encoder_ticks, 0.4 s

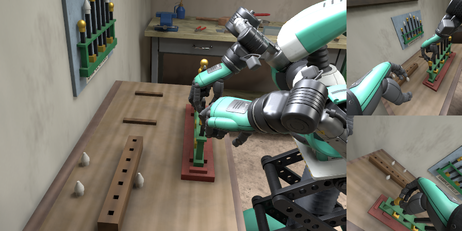R joints 140 -3 -88 87 86 -88 87, 449 180 225, 1 2 -100, 100 9 1, 3, tips 15 37 124, 23 56 125, 6 54 121, -10 41 61, -21 40 56. L joints 128 100 -76 102 131 -83 -12, 416 387 280, 3 -42 -90, -85 47 -25, 42, tips 15 -18 125, 24 -76 126, 6 -75 125, -10 -40 66, -21 -39 60. Torso joints 130. Base. Camera 497 935 615, 5 -88 -48, -100 -8 5
3643,2012,1044,3042,3030,1050,3034,3,15,37,124,23,56,125,6,54,121,-10,41,61,-21,40,56,3508,3187,1187,3207,3539,1102,1916,42,15,-18,125,24,-76,126,6,-75,125,-10,-40,66,-21,-39,60,130,0,0,2048

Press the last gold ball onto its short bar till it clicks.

3649,2004,1055,3023,3040,1034,3019,6,15,38,124,24,57,125,6,58,125,-10,40,66,-21,39,60,3509,3187,1189,3208,3539,1101,1918,43,15,-18,125,24,-76,126,6,-75,125,-10,-40,66,-21,-39,60,129,0,0,2048
